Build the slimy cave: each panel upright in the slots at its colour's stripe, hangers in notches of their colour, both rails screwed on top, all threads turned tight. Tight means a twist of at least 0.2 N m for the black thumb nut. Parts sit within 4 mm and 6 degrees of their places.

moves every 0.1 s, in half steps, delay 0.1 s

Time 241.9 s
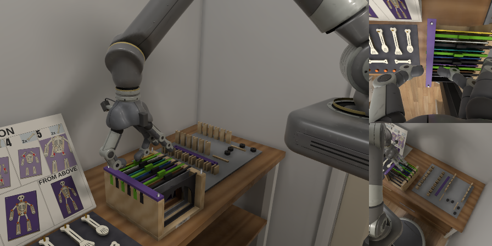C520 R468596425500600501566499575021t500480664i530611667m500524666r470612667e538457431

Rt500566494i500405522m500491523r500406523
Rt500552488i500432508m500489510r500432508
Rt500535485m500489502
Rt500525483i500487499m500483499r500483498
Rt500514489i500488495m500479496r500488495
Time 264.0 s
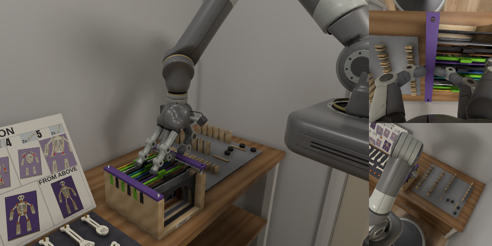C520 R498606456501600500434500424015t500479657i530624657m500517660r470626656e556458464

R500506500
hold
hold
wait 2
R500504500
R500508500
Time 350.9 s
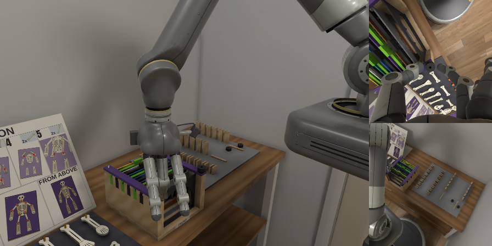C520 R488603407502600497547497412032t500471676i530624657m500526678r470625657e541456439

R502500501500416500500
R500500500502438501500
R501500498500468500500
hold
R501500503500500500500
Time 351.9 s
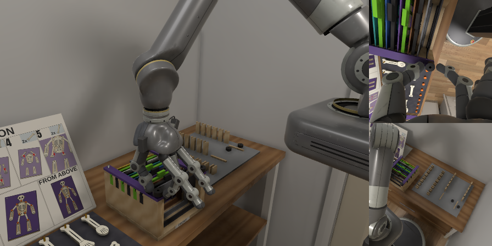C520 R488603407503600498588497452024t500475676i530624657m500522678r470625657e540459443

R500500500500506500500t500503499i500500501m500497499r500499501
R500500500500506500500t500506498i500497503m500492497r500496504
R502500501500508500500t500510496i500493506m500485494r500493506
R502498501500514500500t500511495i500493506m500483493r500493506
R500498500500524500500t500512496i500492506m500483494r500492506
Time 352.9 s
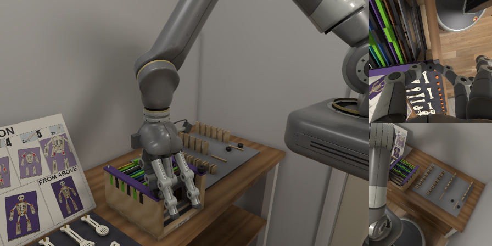C520 R488603407502600497544497410019t500478676i530609669m500520678r470609669e541455437

R500498500500608500500t500511496i500492505r500492505
R500498500500606500500i500492504m500483493r500493504
R500498500500606500500e503484448
R498498499500606500500
R498498499502606501500i500496502r500498500
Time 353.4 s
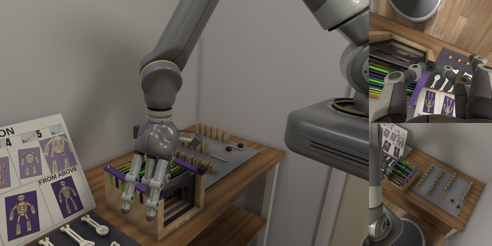C520 R488603407499600497446497416018t500478676i530598675m500519678r470599675e542451424

R499498502502606501500
R499498502502606501500m500483494r500498501
R499498502500606500500r500497501
R499498502499606502500
R499498502502608501500
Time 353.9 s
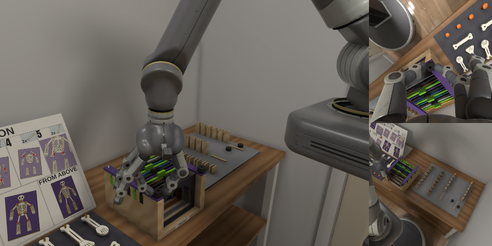C520 R488603407497600500400497502018t500478676i530595677m500519678r470596676e542450411

R499498502502606501500
R499498502502606501500
R501498503500606500500
R501498503500606500500
R501498503502606501500
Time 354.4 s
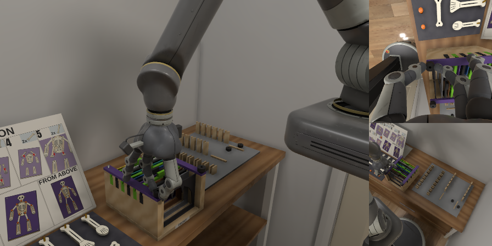C520 R488603407499600503449497586018t500477676i530595677m500519678r470594676e543451398

R501498503502606501500
R502498501500606500500
R502498501500606500500
R502498501502606501500
R502498501502606501500
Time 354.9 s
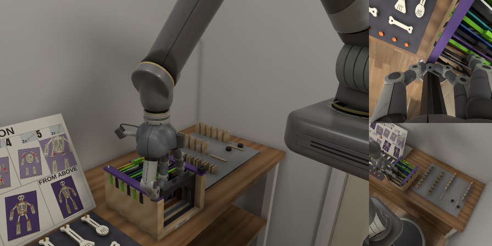C520 R488603407502600503547496588019t500477676i530595677m500519678r470594676e543455385

R502498501500606500500
R502498501500606500500
R502498501502606501500
R502498501502606501500
R502498501500604500500
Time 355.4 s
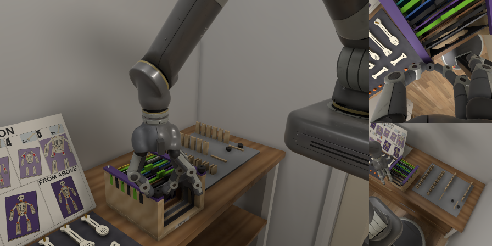C520 R488603407504600501600496506019t500477676i530595677m500519678r470594676e543460373

R500498500500606500500
R500498500500602500500
R501498498500584500500
R500498500500560500500
R500498500502532501500
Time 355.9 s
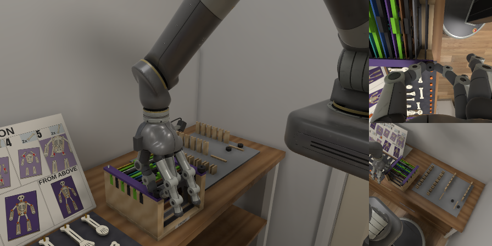C520 R488603407503600497563496423019t500477676i530595677m500519678r470594676e543467363

hold
hold
R500498500500496500500t500509497m500488495
R500498500500494500500t500503499m500496499
R500498500500492500500t500499500m500501500
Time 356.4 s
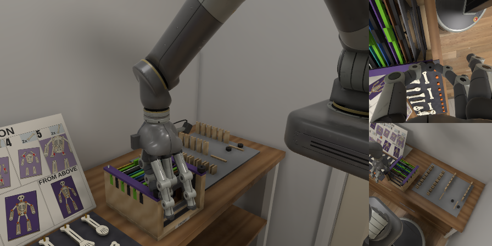C520 R488603407503600498561497421019t500477676i530595677m500519678r470594676e544468362

R500498500500484500500t500498500m500502500
R500498500500464500500t500497500m500503500
R502498501500442500500t500496500m500504500
R502500501498420499500t500495500i500515492m500505500r500514493
R502500501498402499500t500497500i500522487r500517491
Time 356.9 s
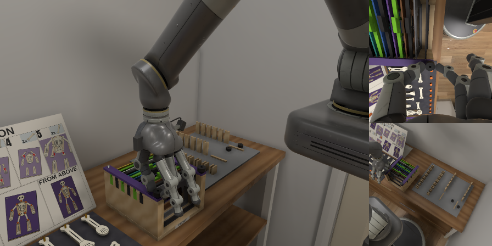C520 R488603407503600499584497446027t500474676i530595677m500523678r470594676e543464368

R499500502500394500500i500523486r500521488
R500500500500392500500i500515489r500518488
R500498500500392500500i500510492r500513490
R502498501500392500500i500506495r500508493
R502500501500392500500i500505496
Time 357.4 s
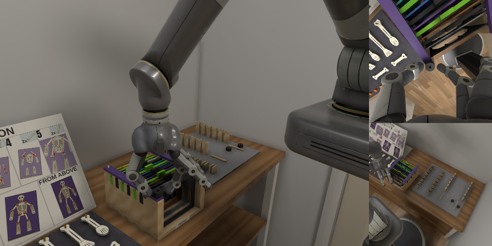C520 R488603407503600503585496553032t500471676i530622659m500527678r470620661e543457380

R500500500498394499500r500505496
R500500500499394497500
R499498502500394500500
R502500501500394500500
R502500501500392500500
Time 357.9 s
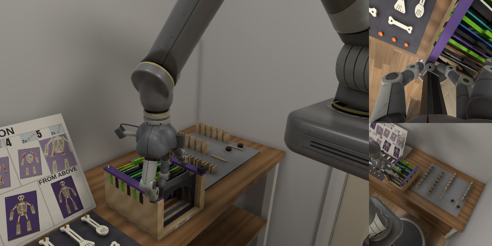C520 R488603407500600504509496600032t500471676i530625657m500527678r470625657e543452392

R500500500498392499500
R498498499498394499500
R499498502500394500500
R502500501500394500500
R500500500501394498500
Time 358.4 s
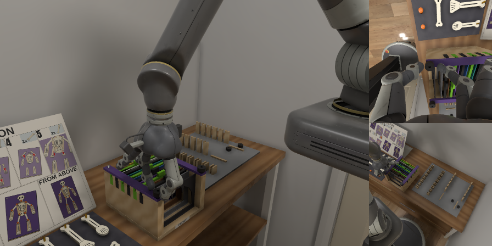C520 R488603407497600502413496550032t500471676i530625657m500527678r470625657e543450405

R500500500499394497500
R500500500498392499500
R502500501498392499500
R502500501500394500500
R500500500500394500500
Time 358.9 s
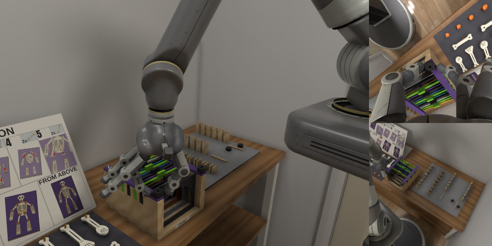C520 R488603407497600499408497460032t500471676i530625657m500527678r470625657e542450419

R500500500499392497500
R500500500499392497500
R500500500500394500500
R502500501500394500500
R502500501498394499500
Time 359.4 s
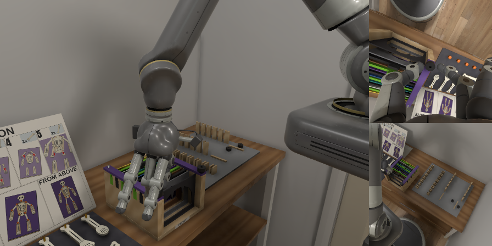C520 R488603407500600497487497401032t500471676i530625657m500527678r470625657e541454432

R499500502498392499500e497516535
R500500500500392500500
R501500498500396500500
R502500501500416500500
R499500502500440500500
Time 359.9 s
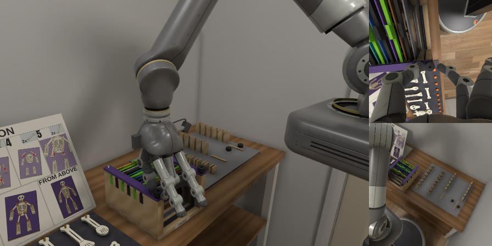C520 R488603407503600498577497436032t500471676i530625657m500527678r470625657e541458441

R500500500500468500500
hold
hold
hold
R501500498t500506500m500494500
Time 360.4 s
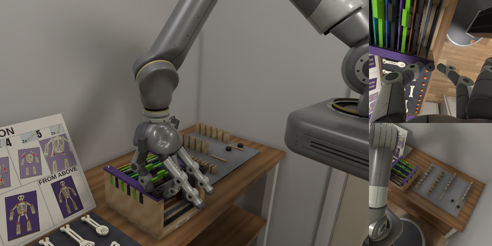C520 R488603407503600499588497453032t500471676i530625657m500527678r470625657e540458442

R501498498500502500500
R501498498501504498500t500506500m500494500
R500500500500506500500t500502499m500498499
R500500500500506500500t500505498i500499501m500495498r500498502
R502500501500508500500t500509496i500496504m500488495r500495505
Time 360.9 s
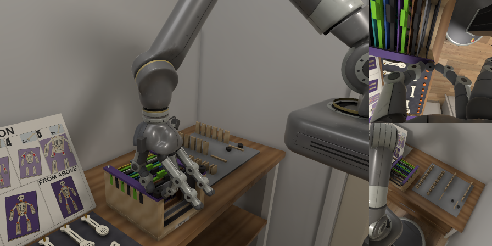C520 R488603407503600499586497449023t500475676i530625657m500521678r470625657e540458442

R502500501500516500500t500512495i500491507m500482493r500493506
R502498501500524500500t500512496i500491508m500484494r500492507
R501498498500540500500i500492506m500484494r500492506
R500498500500558500500i500492506r500492506
R500498500500580500500i500492505r500492506
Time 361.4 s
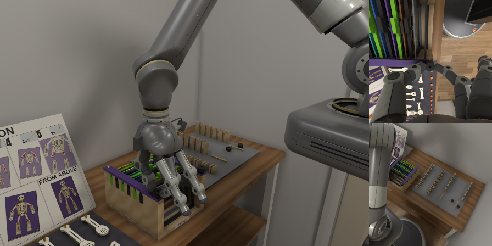C520 R488603407503600498559496420020t500477676i530612667m500519677r470613667e540457439

R501498498500598500500i500492505r500492505
R500498500500606500500i500492505r500493504
R500498500500606500500i500492505r500497502
R500498500500606500500i500493504r500495503
R500498500502606501500
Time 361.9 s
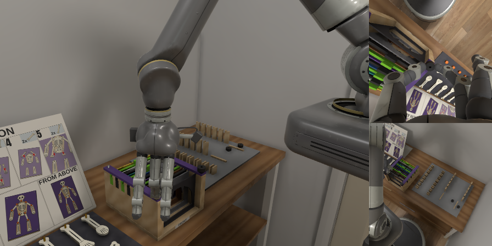C520 R488603407500600497464497407020t500477676i530601674m500519677r470605672e541453430

R500498500502606501500r500497502
R500498500500606500500i500498501r500498501
R500498500500606500500
R500498500502606501500i500498501r500500499
R500498500502606501500r500499500
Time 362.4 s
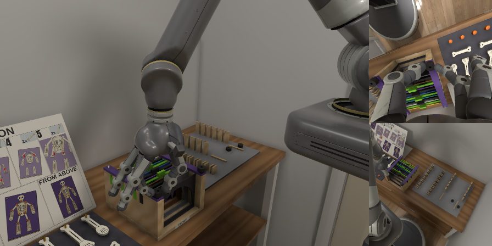C520 R488603407497600500402497482020t500477676i530598675m500519677r470601674e542450417

R500498500500608500500r500498501
R502498501500606500500i500498500r500495502
R502498501502606501500
R500498500502606501500
R500498500500606500500i500498501r500497501
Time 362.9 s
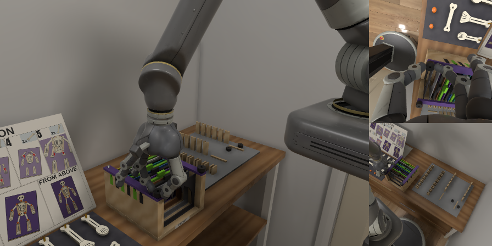C520 R488603407498600503433497574019t500477676i530596675m500519677r470596676e543450404

R502498501500606500500
R502498501502606501500e502508444
R502498501502606501500
R502498501500606500500
R502498501500606500500
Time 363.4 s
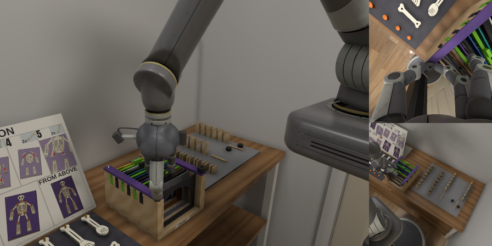C520 R488603407501600503519497598019t500477676i530594676m500519677r470595676e543453390

R502498501502606501500
R502498501502606501500
R502498501500604500500
R500498500500604500500
R500498500500606500500
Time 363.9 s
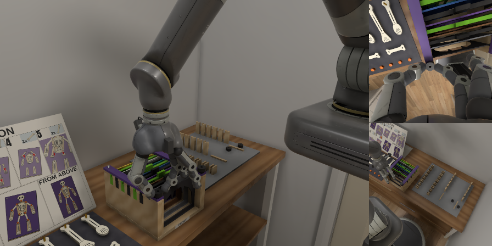C520 R488603407503600501593496536019t500477676i530594677m500519677r470594676e543458378

R501498498500606500500
R500498500500606500500
R502500501500606500500
R502500501501602498500
R501500498501584498500
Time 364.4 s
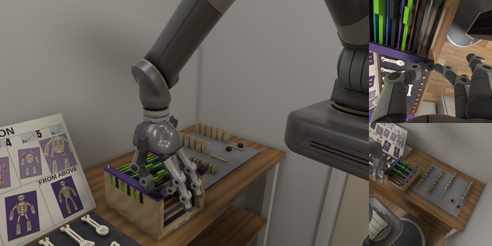C520 R488603407503600497575496434018t500477676i530594677m500518677r470594676e543465366

R500500500502560501500
R502500501500534500500t500512496e503514478
hold
hold
Rt500509497m500489496
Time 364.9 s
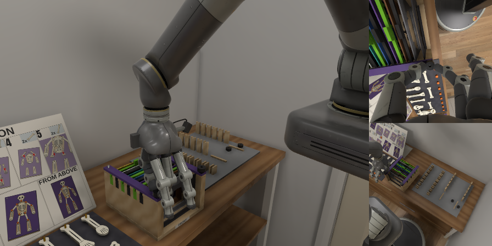C520 R488602407503600497560496420018t500477676i530594677m500518677r470594676e544468362

Rt500503499m500496499
Rt500499500m500501500
Rt500498500m500502500
Rt500497500m500503500
Rt500496500m500504500
Rt500495500i500515492m500506501r500514493
Ri500517491r500517491
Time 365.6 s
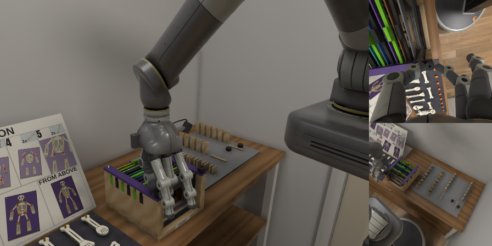C520 R488603407503600497560496420026t500473676i530594676m500522677r470595676e544468362

Rt500498500i500520487r500517490
Ri500516489r500516489
Ri500514490m500501500r500514490
Ri500508494r500511492
Ri500505496m500501500r500506495
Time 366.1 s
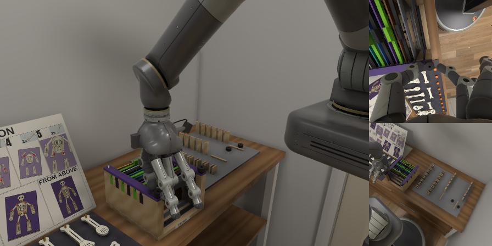C520 R488603407503600497560496420033t500471676i530621660m500526678r470621660e544468362

R500498500
Ri500502498
Rr500502498
hold
hold
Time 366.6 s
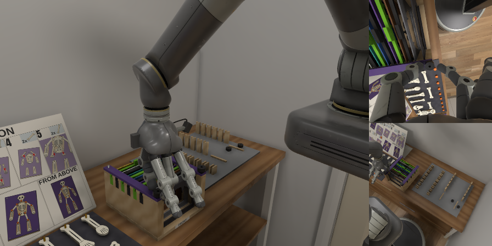C520 R488602407503600497560496420033t500471676i530624657m500527678r470622659e544468362

R504480506r500503497
R509464518
R524470546500498500500
R540486577500496500500
R549496599500494500500
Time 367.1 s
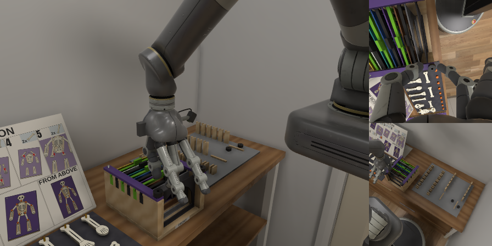C520 R493597416502600497561496421033t500471676i530624657m500527678r470622659e545462367

R553498606500494500500
R555498607500494500500
R556498608500494500500
R556500608503494499500
R556500608503494499500
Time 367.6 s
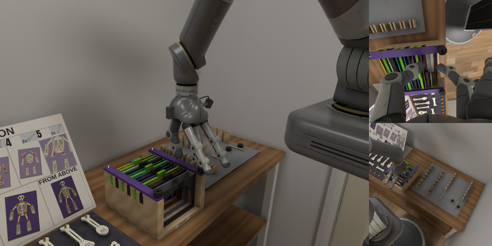C520 R508596446502600497566496425033t500471676i530624657m500527678r470622659e539457387

R556500608500494500500
R554500609500494500500
R556500610503494499500
R555498607503494499500
R555498607500494500500
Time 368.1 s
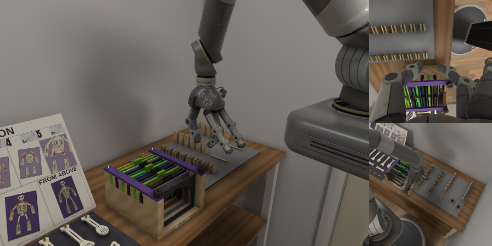C520 R523596475503600497570496429033t500471676i530624657m500527678r470622659e535457409

R556500610500496500500
R556500610502496501500
R555500607502494501500
R557498606502494501500
R556498608501494498500
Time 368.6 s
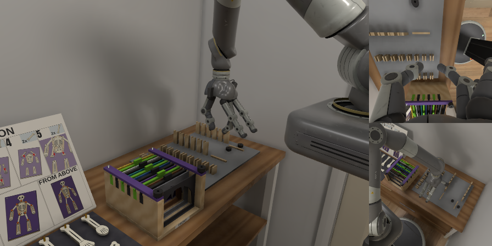C520 R539596505503600497574496433033t500471676i530624657m500527678r470622659e535461434

R555500607501494498500
R555502607502494501500
R554506603502494501500
R550514595502496501500
R536540569502496501500
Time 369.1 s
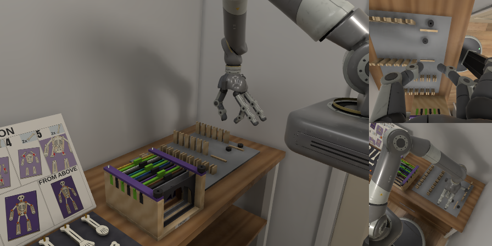C520 R553598534503600497578496437033t500471676i530624657m500527678r470622659e539469458

R521562543
R509568518
R501566504
R499554497
R499542497
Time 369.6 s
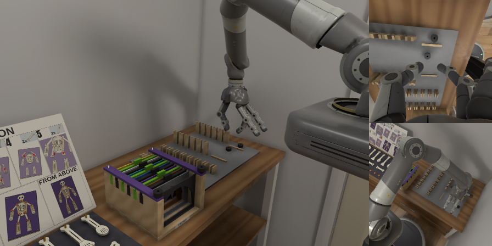C520 R556616540503600498578496438033t500471676i530624657m500527678r470622659e538481468

R500522500
hold
hold
hold
hold
R496516499
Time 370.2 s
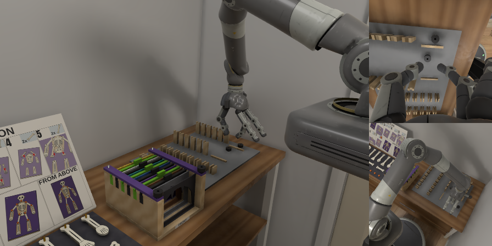C520 R556618540503600498578496438033t500471676i530624657m500527678r470622659e538483469

R492534499500498500500
R491548501
R491552501
R496546499
R498538499
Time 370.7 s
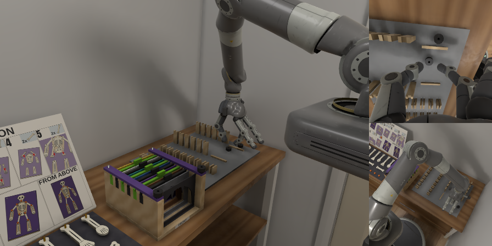C520 R554628540503600498579496439033t500471676i530624657m500527678r470622659e537491473

R500528500
R500520500
R500510500
hold
hold
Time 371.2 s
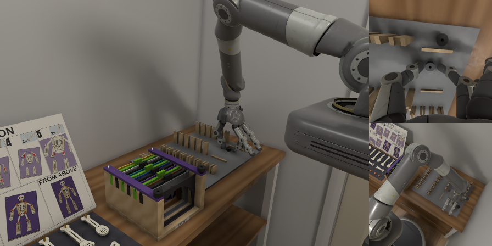C520 R554634540503600498579497439033t500471676i530624657m500527678r470622659e537494474

Rt500504500m500495500r500503498
hold
Rt500504500
R503502497498500499500t500505500m500495500
Rm500495500
